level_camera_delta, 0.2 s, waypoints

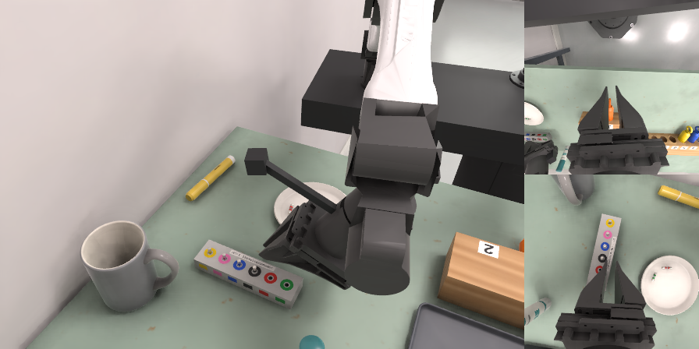R -4 436 350, -49 85 16, 34 2 94, 14. L 418 379 475, -1 100 0, 94 1 -33, 14. Camera 489, -2 66 75, 100 3 0

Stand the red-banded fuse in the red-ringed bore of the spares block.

R505492511490521480500 L500500500
